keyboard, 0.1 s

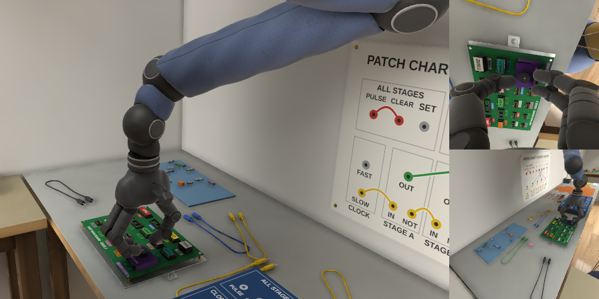R -147 457 777, -3 100 7, -77 2 -64, 28, tips 0 -26 159, 15 25 160, -15 24 160. Camera 507, 1 30 95, 100 -4 0

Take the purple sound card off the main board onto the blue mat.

> f3 x1
